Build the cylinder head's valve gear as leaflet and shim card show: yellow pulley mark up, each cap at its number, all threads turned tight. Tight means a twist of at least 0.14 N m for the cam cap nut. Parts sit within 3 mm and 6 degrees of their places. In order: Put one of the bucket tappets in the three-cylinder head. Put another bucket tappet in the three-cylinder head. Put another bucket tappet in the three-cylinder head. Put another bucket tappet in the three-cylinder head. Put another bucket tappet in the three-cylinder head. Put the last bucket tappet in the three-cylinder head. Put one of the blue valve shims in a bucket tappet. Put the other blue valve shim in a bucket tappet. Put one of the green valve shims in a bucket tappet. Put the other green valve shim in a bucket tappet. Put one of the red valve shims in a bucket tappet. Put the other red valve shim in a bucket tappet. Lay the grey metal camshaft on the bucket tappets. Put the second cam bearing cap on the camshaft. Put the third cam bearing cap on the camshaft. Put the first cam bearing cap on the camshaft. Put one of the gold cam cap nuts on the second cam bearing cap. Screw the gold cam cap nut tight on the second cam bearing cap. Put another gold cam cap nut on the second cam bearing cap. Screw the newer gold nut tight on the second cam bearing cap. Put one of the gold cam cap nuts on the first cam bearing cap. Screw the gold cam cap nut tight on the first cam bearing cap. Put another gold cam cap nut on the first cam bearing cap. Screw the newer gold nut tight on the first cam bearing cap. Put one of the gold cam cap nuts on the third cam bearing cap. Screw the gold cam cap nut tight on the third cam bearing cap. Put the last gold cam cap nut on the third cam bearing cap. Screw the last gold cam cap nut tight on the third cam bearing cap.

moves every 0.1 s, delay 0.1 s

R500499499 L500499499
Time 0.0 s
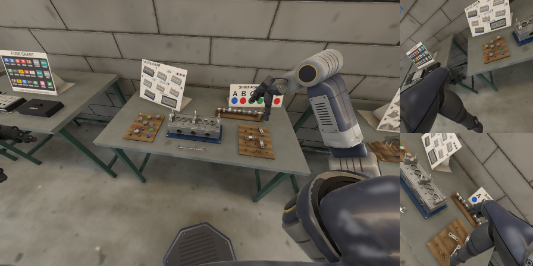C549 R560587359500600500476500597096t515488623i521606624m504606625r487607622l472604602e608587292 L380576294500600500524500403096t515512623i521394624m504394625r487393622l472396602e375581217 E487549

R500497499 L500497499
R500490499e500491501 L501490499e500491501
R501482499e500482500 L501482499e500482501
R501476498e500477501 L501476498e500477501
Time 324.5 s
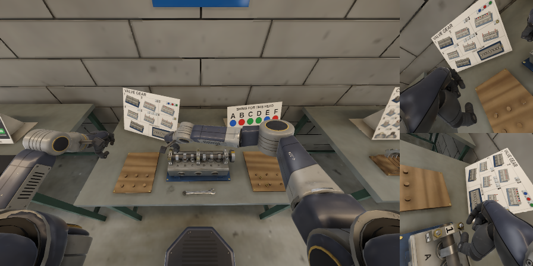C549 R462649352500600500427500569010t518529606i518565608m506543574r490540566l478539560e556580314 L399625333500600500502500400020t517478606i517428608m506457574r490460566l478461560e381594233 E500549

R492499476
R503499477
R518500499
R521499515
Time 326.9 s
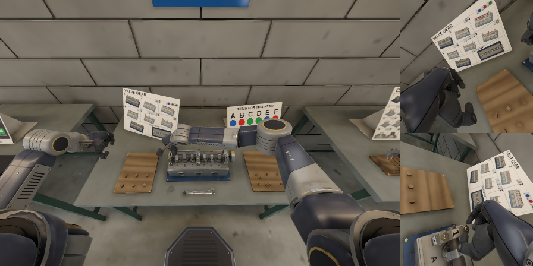C549 R461649349500600500427500568010t518529607i518564608m506543574r490540566l478539560e556579315 L399625333500600500502500400020t517478606i517428608m506457574r490460566l478461560e382594233 E500549

R500498498500497500500
R501498498500494500500
R502499500500490500500
R501499500500486500500
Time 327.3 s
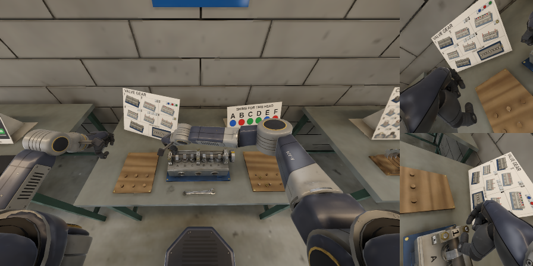C549 R461649348500600500424500565010t518529607i518564608m506543574r490540566l478539560e556579315 L399625333500600500502500400020t517478606i517428608m506457574r490460566l478461560e382594233 E500549

R501499500500486501500
R501499499500487501500e501500500
R501500499500491500500
R500501498500494500500
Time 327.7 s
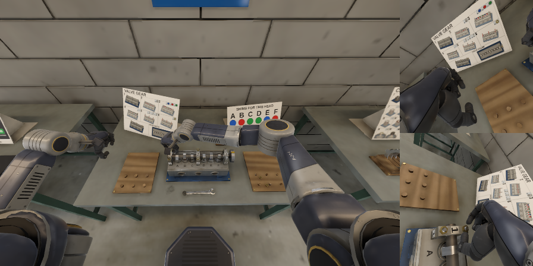C549 R461649349500600500412500548010t518529607i518564608m506543574r490540566l478539560e557579315 L399625333500600500502500400020t517478606i517428608m506457574r490460566l478461560e382594233 E500549

hold
hold
hold
Rt500505500i501495500
hold
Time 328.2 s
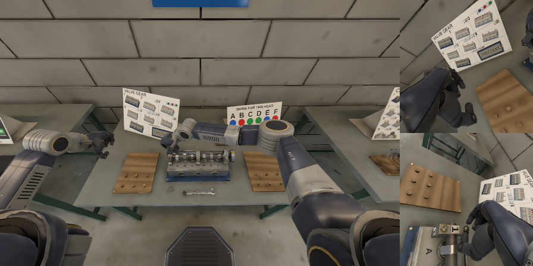C549 R461650349500600500410500544010t518529607i518564608m506543574r490540566l478539560e557580315 L399625333500600500502500400020t517478606i517428608m506457574r490460566l478461560e382594233 E500549

Ri500495500
Rt500502500i500495500
Rt500498500i500495500
Rt501501498i501496498
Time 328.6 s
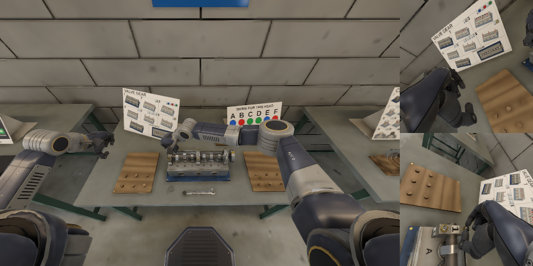C549 R461650349500600500410500544002t517534607i518558608m506543574r490540566l478539560e557580315 L399625333500600500502500400020t517478606i517428608m506457574r490460566l478461560e382594233 E500549

Rt501511493i502489492m500500498r500500498l501501498
Rt502519489i504483487m500500497r500500497
R502499499501504500500t502520488i504481486m500500497r500500497l501500497
R503499499501511500500t503522487i505479485m500500497r500500497l500500498
R503500499500516500500m500500497r500500497l500500498
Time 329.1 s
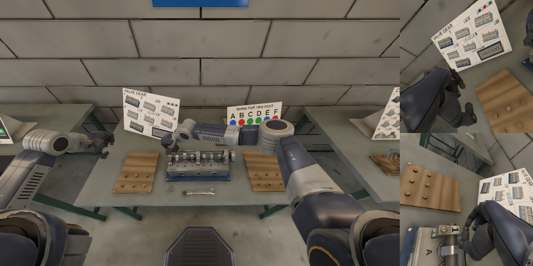C549 R461650349500600500412500548002t518534606i519558608m506543571r490540563l479540557e557580315 L399625333500600500502500400020t517478606i517428608m506457574r490460566l478461560e382594233 E500549

R503500499500517500500m500500497r500500497l500500498
R503500499500518500500m500500497r500500497l500501498e494498501
R503500499500518500500
R503501499500518499500i505478484m500500497r500501497l500501498
